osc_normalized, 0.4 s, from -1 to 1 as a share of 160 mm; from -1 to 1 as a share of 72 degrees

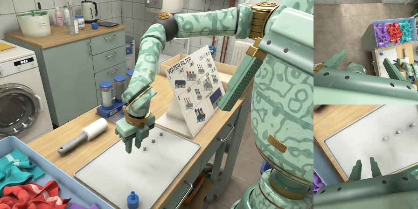R 492 -227 106, 4 -18 -98, -96 -29 1, 26. L 466 177 443, 41 -7 -91, 13 -98 13, 110. Base. Camera 670 315 598, -37 -78 -51, -91 41 3

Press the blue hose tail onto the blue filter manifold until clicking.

[0.210, 0.539, -0.018, -0.005, -0.002, 0.005, 0.53, 0.000, 0.000, 0.000, 0.000, 0.000, 0.000, -1.00, 0.000, 0.000, 0.000]
